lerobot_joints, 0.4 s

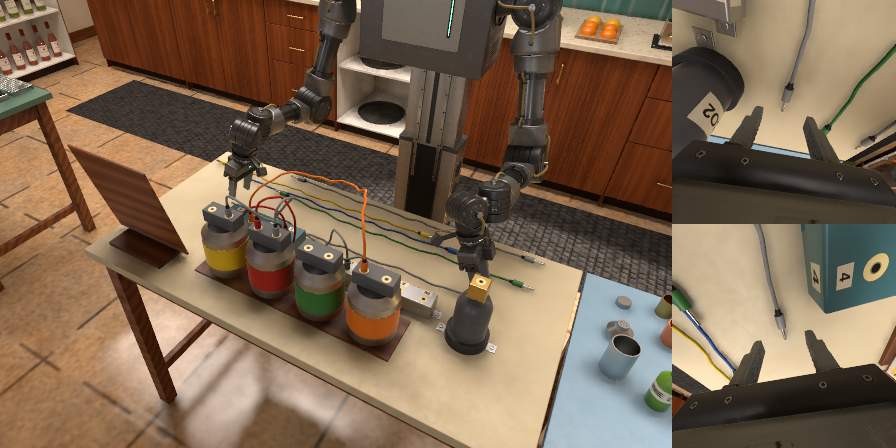R joints 6 11 11 95 -23 -98 -77, 449 -409 72, 4 -23 -97, 100 -3 5, 57. L joints 9 13 -7 93 -29 -104 -57, 459 348 72, 1 35 -94, -100 -1 -1, 57. Torso joints 925. Base. Camera 1361 451 935, -67 -38 -63, -50 87 0
{"right_j1.pos": 5.5, "right_j2.pos": 10.5, "right_j3.pos": 10.6, "right_j4.pos": 95.2, "right_j5.pos": -23.1, "right_j6.pos": -98.1, "right_j7.pos": -76.7, "right_grip.pos": 52, "left_j1.pos": 9.3, "left_j2.pos": 13.1, "left_j3.pos": -6.8, "left_j4.pos": 92.9, "left_j5.pos": -28.9, "left_j6.pos": -103.5, "left_j7.pos": -56.7, "left_grip.pos": 52, "t1.pos": 925.4, "forward.pos": 0.0, "left.pos": 0.0, "turn_left.pos": 0.0}

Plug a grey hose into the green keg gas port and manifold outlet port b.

{"right_j1.pos": 5.7, "right_j2.pos": 11.4, "right_j3.pos": 9.6, "right_j4.pos": 92.0, "right_j5.pos": -23.4, "right_j6.pos": -96.1, "right_j7.pos": -76.5, "right_grip.pos": 52, "left_j1.pos": 9.6, "left_j2.pos": 14.3, "left_j3.pos": -8.8, "left_j4.pos": 90.0, "left_j5.pos": -29.0, "left_j6.pos": -101.2, "left_j7.pos": -55.5, "left_grip.pos": 52, "t1.pos": 925.5, "forward.pos": 0.0, "left.pos": 0.0, "turn_left.pos": 0.0}
